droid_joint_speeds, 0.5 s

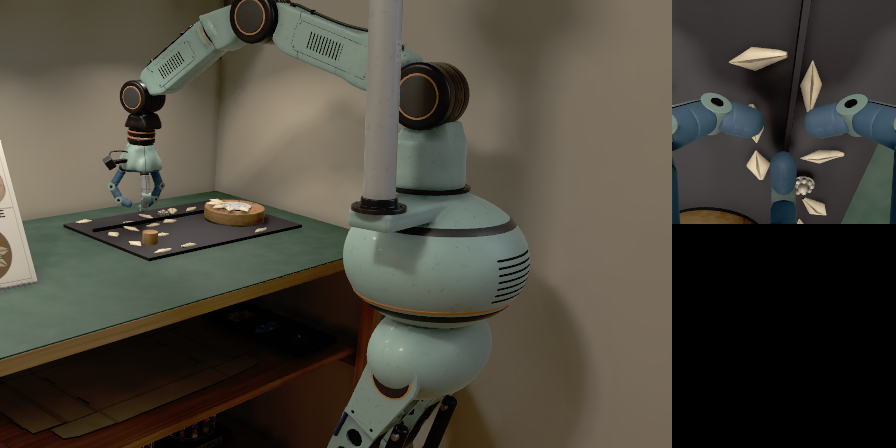R joints -12 63 61 -2 49 37, 635 130 48, 3 -1 -100, 91 -41 3, 30, tips 0 -23 133, 20 12 132, -20 11 133. Torso joints 314. Base. Camera -804 1252 518, 60 -76 -25, -77 -63 9

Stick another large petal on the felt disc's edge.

[-0.27, -0.09, 0.19, -0.02, -0.16, 0.82, 0.79, 0.000, 0.000, 0.000, 0.000, 0.000, 0.000, 0.000, 0.000, 0.000, 0.000, 0.000, 0.000, 0.000]
